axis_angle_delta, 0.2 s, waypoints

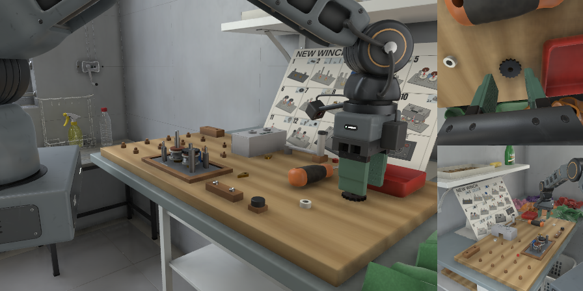R 591 -224 53, 0 1 -100, 93 36 1, 44. Camera 234 -589 219, 33 92 -24, 94 -34 0

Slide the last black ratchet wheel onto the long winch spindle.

position: 0.2 -0.2 -0.3; rotation: -0.60 -0.74 0.29 0.2
